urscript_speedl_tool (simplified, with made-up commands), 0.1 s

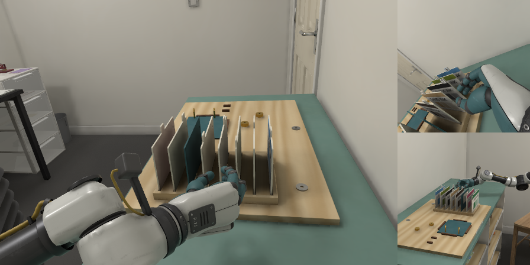R 8 287 420, 12 22 97, 99 -5 -11, 12, tips 15 33 125, 24 60 126, 6 60 126, -10 40 66, -22 39 59. Base. Camera 404, -4 43 90, 100 9 0

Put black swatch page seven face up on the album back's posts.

speedl(in_tool([0.012, 0.069, 0.028, -0.14, 0.57, 0.16]), a=5)
rq_move(224)
set_thumb([0.000, 0.000, 0.000])
set_index([0.000, 0.000, 0.000])
set_middle([0.000, 0.000, 0.000])
set_ring([0.000, 0.000, 0.000])
set_little([0.000, 0.000, 0.000])
set_base([0.000, 0.000, 0.00])
